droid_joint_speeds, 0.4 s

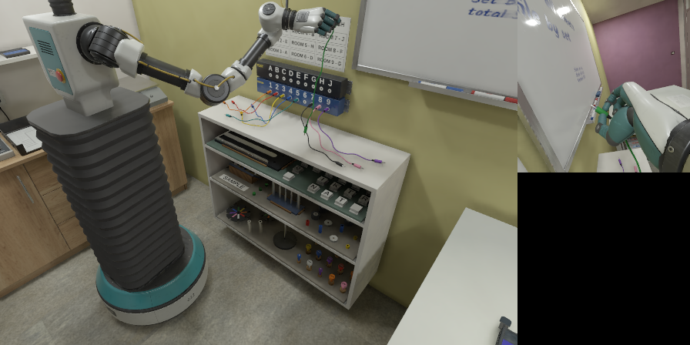R joints 45 42 77 -35 -72 105, 518 -686 1320, 67 -61 -43, -45 -79 42, 1, tips 19 36 106, 19 57 107, 6 46 62, -10 43 56, -22 42 51. Torso joints 413. Base. Camera -532 -1154 1549, 64 50 -58, 59 -80 -3

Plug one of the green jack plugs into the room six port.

[-0.01, 0.00, 0.06, 0.00, -0.04, -0.02, 1.00, 0.000, 0.000, 0.000, 0.000, 0.000, 0.000, 0.000, 0.000, 0.000, 0.000, 0.000, 0.000, 0.000, 0.000, 0.000, 0.000, 0.177, -0.169, -0.170]
